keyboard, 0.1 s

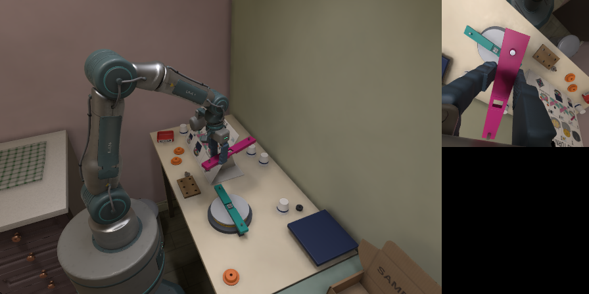R -24 727 888, -1 100 1, -68 -2 73, 35. Base. Camera 1022, 0 61 79, 100 0 0

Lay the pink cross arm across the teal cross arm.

> a1 f20 s9 e2 x35
